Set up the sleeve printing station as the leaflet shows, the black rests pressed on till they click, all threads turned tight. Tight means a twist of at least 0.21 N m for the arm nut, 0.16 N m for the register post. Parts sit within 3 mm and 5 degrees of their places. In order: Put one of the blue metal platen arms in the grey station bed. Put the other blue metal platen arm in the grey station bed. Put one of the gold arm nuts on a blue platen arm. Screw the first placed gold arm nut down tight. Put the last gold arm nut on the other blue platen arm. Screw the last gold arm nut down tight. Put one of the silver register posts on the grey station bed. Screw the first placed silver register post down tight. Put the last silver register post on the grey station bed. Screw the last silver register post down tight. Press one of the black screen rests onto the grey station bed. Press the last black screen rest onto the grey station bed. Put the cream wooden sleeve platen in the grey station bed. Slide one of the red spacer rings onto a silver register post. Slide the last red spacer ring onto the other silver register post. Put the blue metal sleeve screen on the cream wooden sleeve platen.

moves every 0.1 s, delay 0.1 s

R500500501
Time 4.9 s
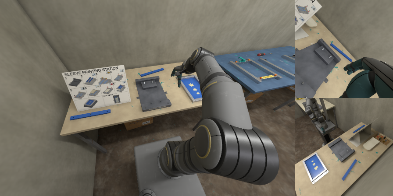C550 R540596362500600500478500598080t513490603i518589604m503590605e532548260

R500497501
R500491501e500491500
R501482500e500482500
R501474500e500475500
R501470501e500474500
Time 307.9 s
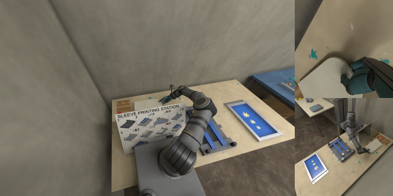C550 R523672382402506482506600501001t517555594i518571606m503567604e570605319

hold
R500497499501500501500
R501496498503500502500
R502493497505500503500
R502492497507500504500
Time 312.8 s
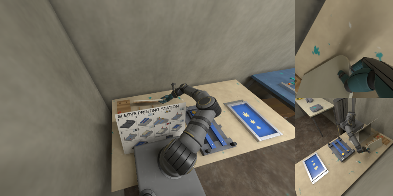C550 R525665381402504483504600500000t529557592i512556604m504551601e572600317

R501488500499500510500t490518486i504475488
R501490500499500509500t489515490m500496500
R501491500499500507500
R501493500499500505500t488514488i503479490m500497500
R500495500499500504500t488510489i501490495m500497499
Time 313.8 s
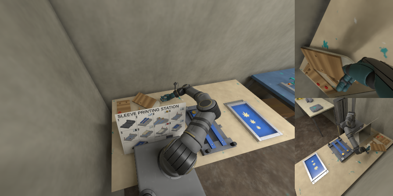C550 R526659381402488483488599498000t526569585i517528593m504539598e574605316

Rt499504495
Ri500498499
Rt498502498i500499500
Rt496491507i500511506m500509504
Rt491467519i499530511m499522507
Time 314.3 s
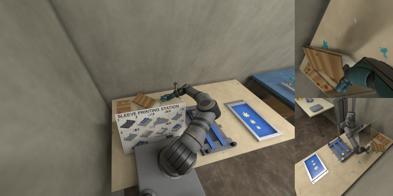C550 R526659381402488483488599498000t527570584i517528594m504538598e573605316

Rt490445520i500535510m500529506
Rt491449516i500533506
hold
Rt494480501
Rt494491499i501503500
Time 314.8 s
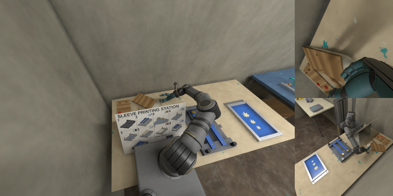C550 R526659381402488483488599498041t517514606i517568605m503568605e573605316

Rt496496499i501500501
Ri501500501
hold
hold
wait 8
R499501498499503495500t500504500i500496500m500497501
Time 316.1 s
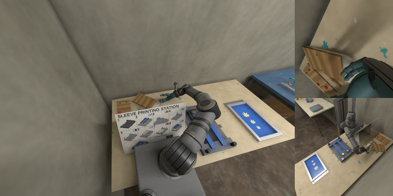C550 R526659381402488483488599498045t513511605i518569606m503568605e573605316

R499502495498506490500t500510500i500491500m500491501
R499503493497508486500t500502500i500496500m500497500
R499504492497509485500t500507499i500496499m500498499
R499504492497509484500t500501500i500497500m500497500
R499504491497509484500t500504500i500495500m500495500
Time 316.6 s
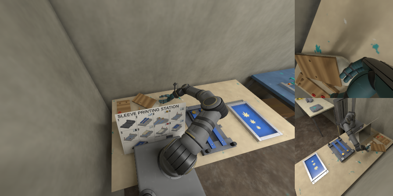C550 R525662379400507495507600494032t513518604i518562605m503563605e574593312

R499504492497509484500t500503500
R499504492497509484500t500502500i500498500m500499500
R498504492497509484500t500510498i500494499m500497499
R497504492496509483500t500501500i500498500m500498500
R497504492496509484500t500504499i500496499
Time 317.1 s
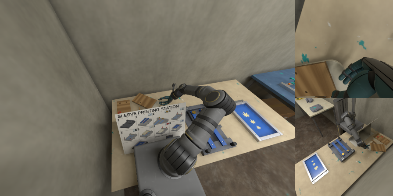C550 R525664375405531508530594486019t513524604i518555605m503557605e568579309

R497504493496509484500t501510497i500493498m500495499
R497505493497509484500t500498500i500501500m500499500
R497504493497508484500
R498504494497507486500t499493502m500502501
R498503495498506489500
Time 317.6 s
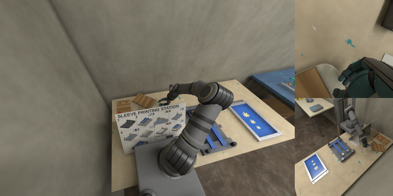C550 R524667373416552517548585477019t513524604i518555605m503555605e560570308

hold
hold
hold
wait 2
Re494498501
Re488496502
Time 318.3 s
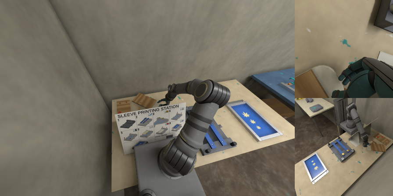C550 R524668372421558520553581474022t513522604i518556605m503556605e554567308

R500499500
Re491497502
hold
hold
hold
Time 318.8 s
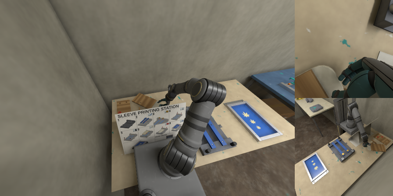C550 R524668372421558520553581474022t513522604i518556605m503556605e551566309

R501503500
R501507500
R501514500
R500519500
R500522500
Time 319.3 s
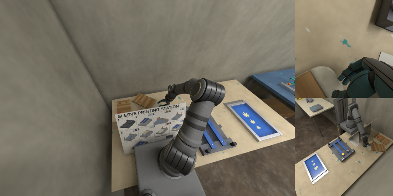C550 R524670372421558520553581474022t513522604i518556605m503556605e551567310

R499522500
R498516501
R496509502
R493502503
R490500503
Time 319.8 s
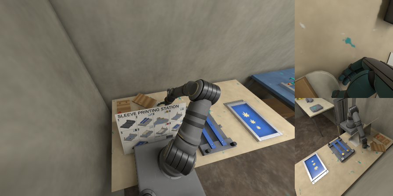C550 R523678372421558520553581474022t513522604i518556605m503556605e552572314

R487500504
R487500504
R490500504
R493499503
hold
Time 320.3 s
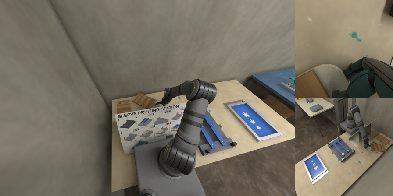C550 R518679373421558520553581474022t513522604i518556605m503556605e549572316

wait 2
R499499501t500504500i500498500m500497500
Rt500503500i500499500m500499500
R499496501500501501500t501510498i500495499m500497499
R499493501t501516495i500491497m500495498
R499487501500501502500t502519493i499488496m500493497
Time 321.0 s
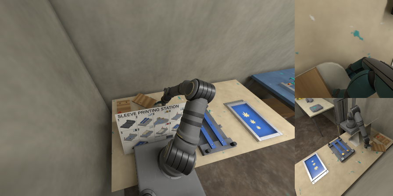C550 R517678374421558520553581474017t513525604i518555605m503555606e549572316

R499481501500501502500
R498476502501501503500t501512495i499489496m500493497
R497472502501501504500i500489497
R495470503501501504500
R494470504500502504500t502513495m501494498e501490489
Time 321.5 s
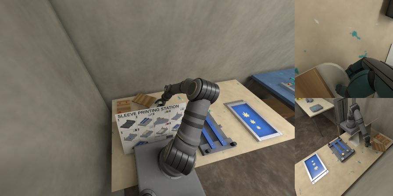C550 R516668375419554522548583474005t513534602i517550604m503551604e549567311

R493474505t501512496e500492491
R494479505500501502500t501509497i500493498m500496500
R495486503t500506498i500495499m500498500
R497491502t500503499i500497499m500499500
R498495501500500501500t500501500i500499500
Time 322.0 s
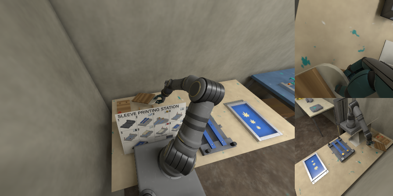C550 R513659377418552524545585473005t513533603i518550604m503551605e548564308

Rt500499500i500499500m499500500
R500499501t500499500i499500500
Rt500498500m500501500
Ri500501500m501500500
Rt500499500i500499499
R500500500t501507498i500495498m500496499
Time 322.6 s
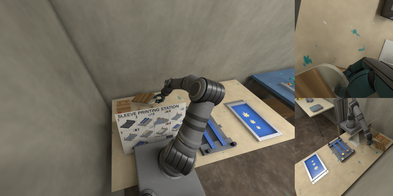C550 R513658377417551524545585473009t513530603i517552605m504552605e548564308

Rt501514495i500490497m500494498
Rt502517493i500488496m500493497
hold
Rt502516493i499488495m500493497
Rt502521490i498484493m500491496
Rt503522489i498483493m500490496
Rt503523488i500483492
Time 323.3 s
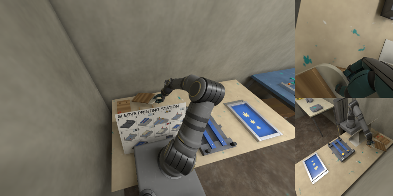C550 R513658377417551524545585473003t513534603i516549604m503550605e548564308

hold
hold
hold
R500499503500499500500
R500499506500497500500t501523489i492486493m501492496
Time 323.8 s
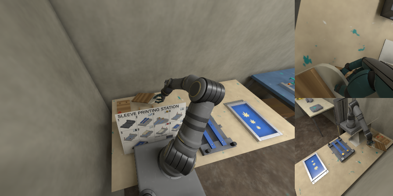C550 R513658377417551524545585473003t515533603i525548604m503549605e548564308

R500499509500495500500t501521490i492486494
R500500511500495500500
R500500514500494500500t503519491i497486494m501492496
R500499517500493500500m501492497
R501499519500491499500t504518492i499487495
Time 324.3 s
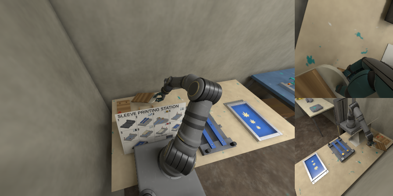C550 R513657380416551518546585476003t512533603i518549604m503550605e548567311

R502499522500489499500t505518492m501492497
R503498524500487499500
R503498526500486500500
R506497526500486499500
R509497525500486499500
